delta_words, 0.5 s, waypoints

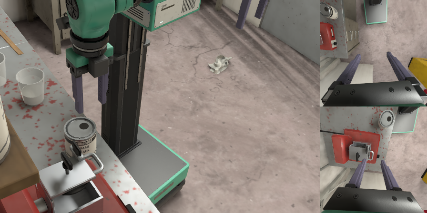R -83 536 583, 1 100 1, 78 -1 63, 44. L 287 449 861, 0 100 0, 68 0 73, 80. Camera 1710, 8 67 74, 99 -12 0

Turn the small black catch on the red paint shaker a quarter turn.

R left 25 down 58 near 17 cw 2 L left 1 down 1 tipaway 0
